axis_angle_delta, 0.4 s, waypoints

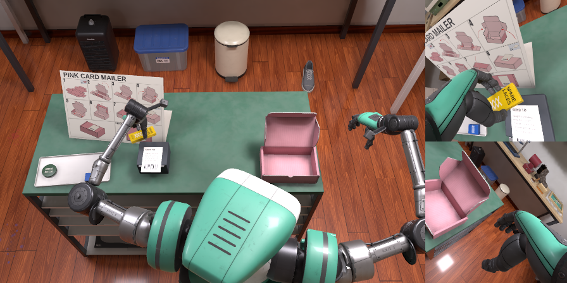R 562 -337 1081, -1 0 -100, 81 59 -1, 75, tips 15 1 124, 21 92 126, 4 92 126, -13 93 122, -28 94 108. L 478 456 1003, -18 -9 -98, -77 -61 20, 40, tips 16 -18 125, 24 -73 125, 6 -73 125, -10 -43 56, -22 -42 51. Base. Camera -303 -19 2237, 53 14 -83, 21 -98 -2

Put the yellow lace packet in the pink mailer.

right position: 0.0 0.0 0.0; gripper: 7.5; thumb: 0.0 0.0 0.0; index: 0.0 0.0 0.0; middle: 0.0 0.0 0.0; ring: 0.0 0.0 0.0; little: 0.0 0.0 0.0
left position: 2.8 -10.4 0.0; rotation: -0.12 0.02 -0.99 26.7; gripper: 2.5; thumb: 0.1 -1.2 -0.2; index: -0.1 0.6 -0.1; middle: 0.0 0.5 -0.2; ring: 0.0 0.0 0.0; little: 0.0 0.0 0.0
base: 0.0 0.0 0.0
